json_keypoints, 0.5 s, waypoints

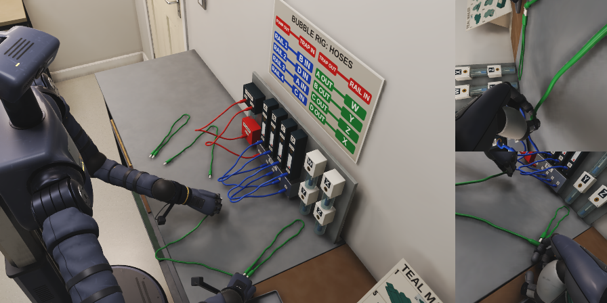R 412 -376 1, -9 13 -99, 81 58 0, 9, tips 17 30 106, 18 65 108, 7 43 74, -10 41 65, -22 39 59. L 498 -72 36, 64 37 -68, -50 87 0, 0, tips 16 -36 124, 16 -56 125, 7 -45 63, -10 -43 56, -22 -42 51. Base. Camera 170 -858 1157, 30 64 -71, 90 -43 0
{"right": {"points": [423.4, -390.5, 119.7, 400.7, -383.8, 1.2, 423.9, -367.2, 1.2], "thumb": [17.5, 30.3, 106.5], "index": [17.6, 64.5, 107.7], "middle": [6.6, 43.1, 74.2], "ring": [-9.6, 41.0, 65.0], "little": [-21.6, 38.7, 59.5]}, "left": {"points": [421.2, -115.5, 117.5, 492.5, -63.0, 35.9, 502.5, -80.3, 35.9], "thumb": [15.6, -36.4, 124.4], "index": [16.1, -55.7, 125.0], "middle": [6.6, -44.7, 62.8], "ring": [-10.3, -43.1, 56.2], "little": [-21.8, -41.8, 51.1]}, "base": [0.0, 0.0, 0.000]}

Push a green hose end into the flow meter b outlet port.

{"right": {"points": [422.7, -390.4, 114.8, 400.0, -383.6, -3.7, 423.2, -367.1, -3.7], "thumb": [17.2, 29.5, 106.8], "index": [17.5, 63.5, 107.7], "middle": [6.6, 43.1, 74.3], "ring": [-9.6, 40.0, 65.6], "little": [-21.4, 38.7, 59.6]}, "left": {"points": [421.5, -115.9, 117.3, 492.7, -63.3, 35.7, 502.8, -80.8, 35.7], "thumb": [19.1, -63.3, 112.5], "index": [22.0, -28.5, 110.4], "middle": [6.5, -44.9, 63.1], "ring": [-10.4, -43.4, 56.0], "little": [-21.1, -41.0, 51.9]}}
